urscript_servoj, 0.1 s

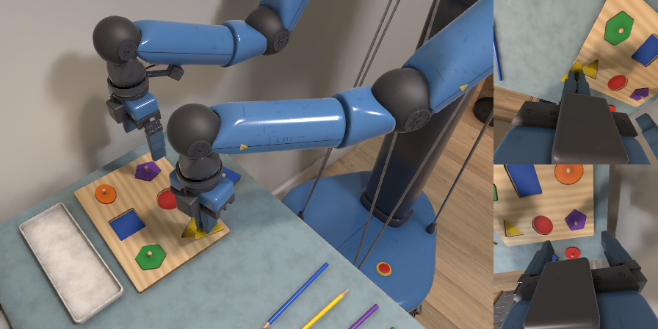R joints 5 27 86 0 -113 -5, 583 -260 886, 0 0 -100, 0 -100 0, 94. L joints -26 39 60 0 -99 40, 600 -37 858, 0 0 -100, 24 -97 0, 7. Torso joints 659. Camera 810 312 1477, -43 -49 -76, -75 66 0
servoj([0.0871, 0.4752, 1.5030, -0.0007, -1.9784, -0.0881]) # right
rq_move(0) # right
servoj([-0.4540, 0.6838, 1.0550, -0.0033, -1.7360, 0.6962]) # left
rq_move(236) # left
set_torso([0.659])

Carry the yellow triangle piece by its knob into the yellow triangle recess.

servoj([-0.4956, 0.7463, 0.9262, -0.0029, -1.6700, 0.5722]) # left
rq_move(254) # left
